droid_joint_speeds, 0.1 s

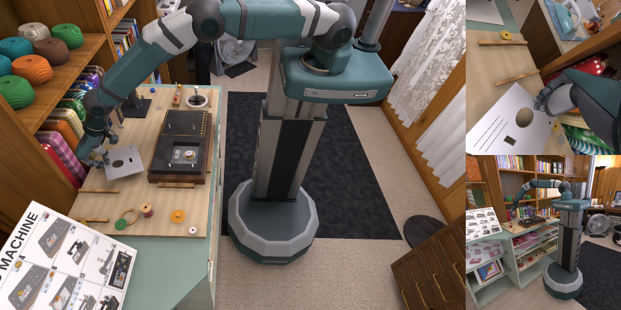R joints 75 76 52 27 -12, 259 -680 949, -19 16 -97, 41 -88 -23, 2, tips 16 39 124, 22 55 125, 6 56 125. Torso joints 838. Base. Camera 789 -262 1606, -66 1 -75, -2 100 2

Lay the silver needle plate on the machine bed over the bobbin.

[0.04, -0.23, 0.03, 0.49, -0.02, 1.00, 0.000, 0.000, 0.000, 0.000, 0.000, 0.000, 0.000, 0.000, 0.000, -0.001, 0.000, 0.000, 0.00]
